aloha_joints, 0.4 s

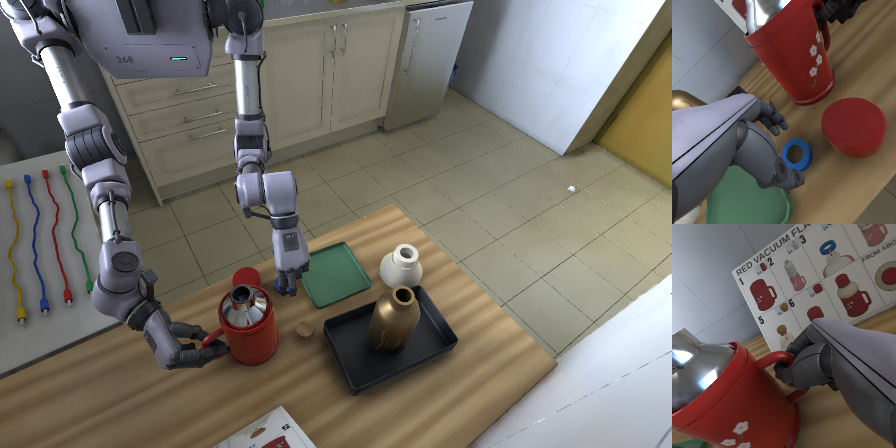R joints 49 -18 35 51 -36 4, 712 116 88, 3 91 -42, 100 -4 -1, 0, tips 15 46 123, 21 53 126, 5 44 124, -12 43 56, -28 41 51. L joints 12 -3 102 -5 -77 4, 541 259 40, 0 -2 -100, -100 -9 0, 65, tips 15 -7 125, 24 -87 125, 5 -87 125, -11 -40 66, -27 -37 60. Torso joints 381. Base. Camera 1031 241 776, -65 18 -74, 19 98 7
[0.215, -0.054, 1.779, -0.085, -1.348, 0.077, 0.68, 0.015, -0.007, 0.125, 0.024, -0.087, 0.125, 0.005, -0.087, 0.125, -0.011, -0.040, 0.066, -0.027, -0.037, 0.060, 0.849, -0.311, 0.605, 0.891, -0.627, 0.074, 0.00, 0.015, 0.046, 0.123, 0.021, 0.053, 0.126, 0.005, 0.044, 0.124, -0.012, 0.043, 0.056, -0.028, 0.041, 0.051, 0.381, 0.000, 0.000, 0.000]

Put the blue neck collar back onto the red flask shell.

[0.193, -0.056, 1.737, -0.088, -1.284, 0.082, 0.59, 0.015, -0.011, 0.125, 0.023, -0.082, 0.125, 0.005, -0.082, 0.125, -0.011, -0.040, 0.066, -0.027, -0.037, 0.059, 0.849, -0.311, 0.607, 0.891, -0.628, 0.075, 0.00, 0.018, 0.070, 0.111, 0.020, 0.035, 0.118, 0.005, 0.034, 0.117, -0.012, 0.042, 0.056, -0.028, 0.041, 0.051, 0.381, 0.000, 0.000, 0.000]
